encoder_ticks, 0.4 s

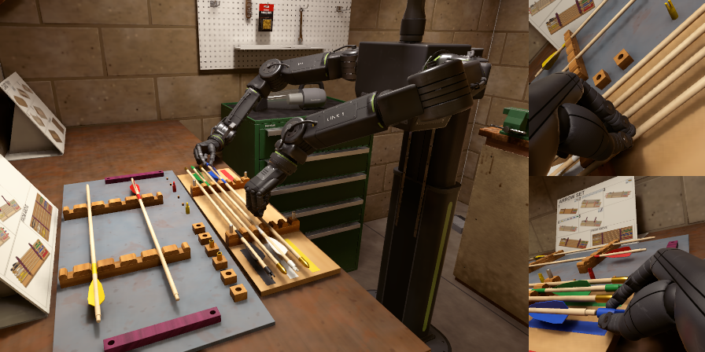R joints 78 57 -123 73 50 40 93, 581 -269 40, 15 87 -46, 97 -3 26, 0, tips 13 30 105, 13 48 106, 6 37 57, -8 35 51, -18 34 46. L joints 94 35 -117 97 48 -53 84, 586 135 47, 1 0 -100, -100 0 -1, 0, tips 13 -34 104, 21 -40 105, 5 -37 102, -8 -34 51, -18 -33 46. Torso joints 781. Base. Camera 917 848 445, -41 -84 -36, -90 43 1
2930,2691,646,2874,2618,2502,3110,0,13,30,105,13,48,106,6,37,57,-8,35,51,-18,34,46,3114,2447,718,3152,2597,1441,3001,0,13,-34,104,21,-40,105,5,-37,102,-8,-34,51,-18,-33,46,781,0,0,2048

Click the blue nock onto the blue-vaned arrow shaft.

2925,2680,650,2866,2622,2497,3109,0,14,36,103,14,41,104,5,37,58,-8,34,51,-18,34,46,3096,2440,712,3136,2587,1453,3004,0,13,-42,102,18,-35,103,5,-38,103,-8,-35,51,-18,-33,47,779,0,0,2048
